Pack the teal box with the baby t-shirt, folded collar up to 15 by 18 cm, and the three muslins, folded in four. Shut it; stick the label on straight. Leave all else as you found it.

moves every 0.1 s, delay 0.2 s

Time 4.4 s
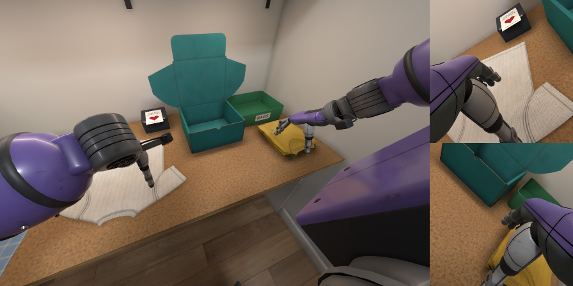C543 R568586344500600500443500582096t515488623i521606624m504606625r487607622e598481280 L449587315500600500557500418096t515512623i521394624m504394625r487393622e405547245 E465544

hold
E509500
E530498
E562496
E595495
E624493
E642492
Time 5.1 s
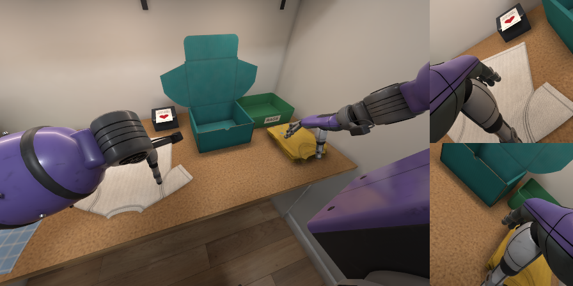C543 R579586337500600500451500587096t515488623i521606624m504606625r487607622e603481270 L457587320500600500549500413096t515512623i521394624m504394625r487393622e407547255 E471543

E647492
E639493
E621494
E591495
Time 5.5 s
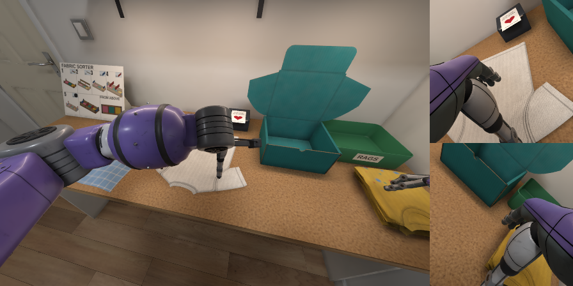C541 R623586279500600500504500600096t515488623i521606624m504606625r487607622e608482210 L511587329500600500496500400096t515512623i521394624m504394625r487393622e434547300 E503541

E555497
hold
hold
hold
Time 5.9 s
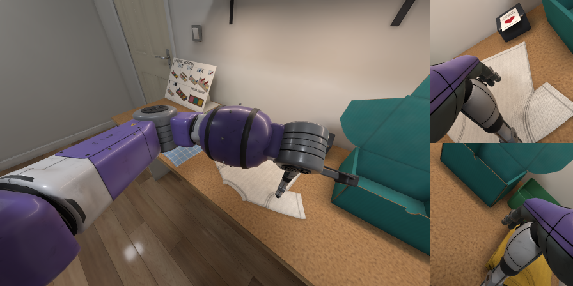C540 R632587222500600500547500588096t515488623i521606624m504606625r487607622e589482166 L552588315500600500453500412096t515512623i521394624m504394625r487393622e470548322 E528540

hold
hold
hold
L485496506t500499500r500501500
L469492512t500494502i500503501m500502500r500502500
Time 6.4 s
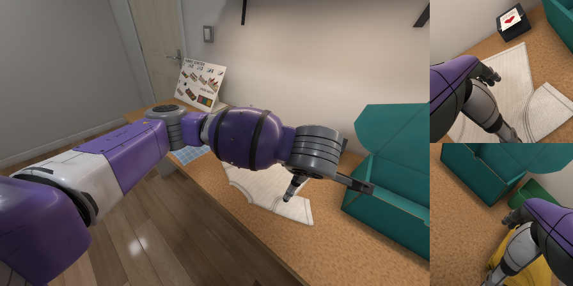C540 R632587217500600500550500587096t515488623i521606624m504606625r487607622e587482163 L555588313500600500450500413096t515512623i521394624m504394625r487393622e473548323 E530540

L461489515t500499501i500502501r500502500
L462490514t500499501m500502500r500502500e459492505
L463490515i500501500m500502500e458490503
L462490515t500498500i500501500m500503500r500502500
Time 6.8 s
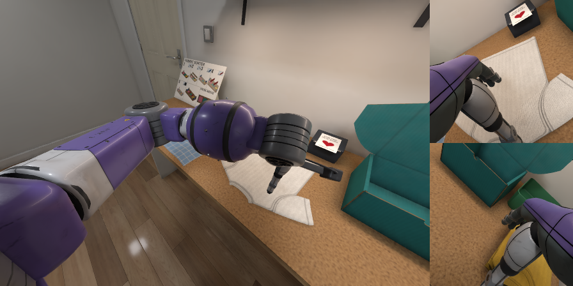C540 R632587217500600500550500587096t515488623i521606624m504606625r487607622e587482163 L543584318500600500450500413096t515510624i521396625m504395625r488395622e463547325 E530540

L462489515t500495501m500501500
L462489515t500498500m500502500r500502500
L463490515t500497501r500502500
L463490514t500492502i500499500m500503501r500502500
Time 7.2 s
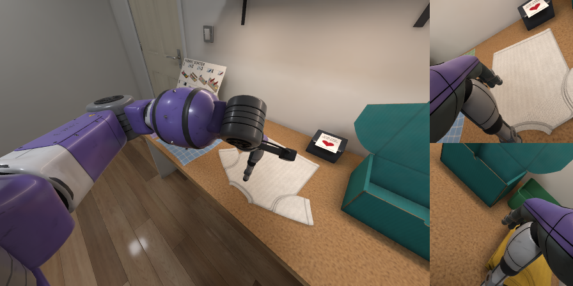C540 R632587217500600500550500587096t515488623i521606624m504606625r487607622e587482163 L526580324500600500450500413091t515506624i521402627m504398625r488397622e444543325 E530540

L462490515t499500500i500499499m500502500r500502500e456488486
L462491514t500495501i500498500m500502500r500503500
L462494510t500504499i500496499
L461498506t500500499i500502499m500504500r500504500
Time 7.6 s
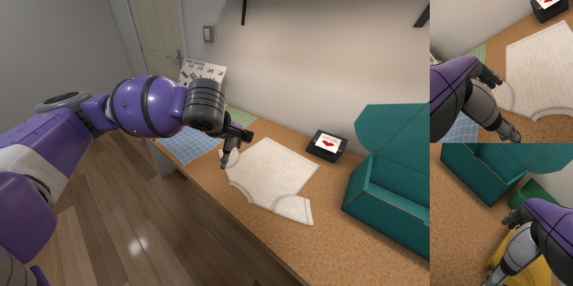C540 R632587217500600500550500587096t515488623i521606624m504606625r487607622e587482163 L510576330500600500450500413086t515502626i521402626m504401626r488400622e426540320 E530540

L460499505
L459500504t500498499m500505500r500504500
L459500504t500497500i500504500
L459500504t500492501i500505501m500503500r500504500
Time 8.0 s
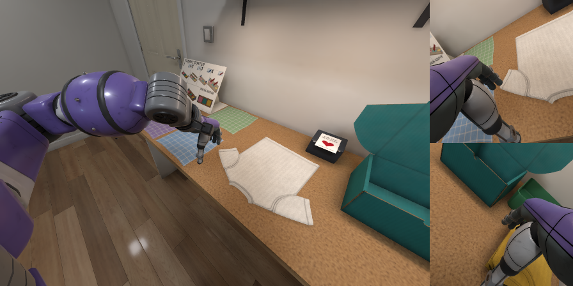C540 R632587217500600500550500587096t515488623i521606624m504606625r487607622e587483163 L494575333500600500450500413083t515502625i521404625m504404625r488404621e408537310 E530540

L459500504t500498500i500502500r500502500
L460500504t500497500i500503500m500504500r500504500
L460500504t500499499m500504500
L460500504t500497500i500504500m500505500r500505500e478490460
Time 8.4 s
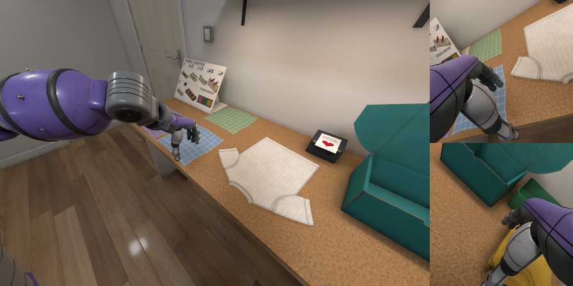C540 R632587217500600500550500587096t515488623i521606624m504606625r487607622e587483163 L476575334500600500450500413074t515497625i521408626m504408625r488408621e393532295 E530540

L459500504t500497500i500504500e481493460
L459500504t500496500i500504500m500504500r500504500e485493462
L460500504i500504500
L462500504i500501500m500501500
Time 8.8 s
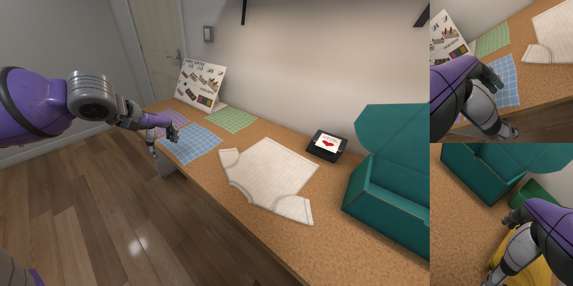C540 R632587217500600500550500587096t515488623i521606624m504606625r487607622e587482163 L459575336500600500450500413066t515494625i521412626m504413625r488413621e383527278 E530540

L476500502t501486499i500508499m500505499
L491500501t500498500i500501500m500501500
Lt500502500
hold
